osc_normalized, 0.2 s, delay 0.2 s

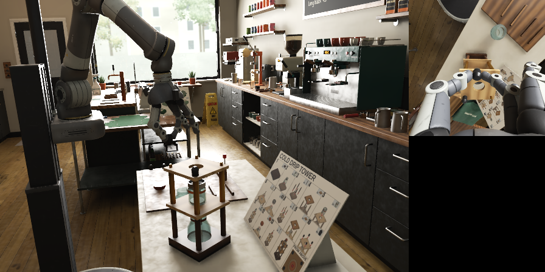R 355 -432 1156, 5 3 -100, 90 43 6, 16, tips 0 -20 175, 30 108 171, 0 19 177, -30 95 176. Base. Camera 119 -1527 1427, 30 92 -25, 95 -32 -4

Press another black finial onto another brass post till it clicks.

[-0.023, -0.101, -0.100, 0.000, 0.000, 0.000, 0.98, 0.000, 0.000, 0.000, 0.000, 0.000, 0.000, 0.000, 0.000, 0.000, 0.000, 0.000, 0.000, 0.000, 0.000, 0.000]
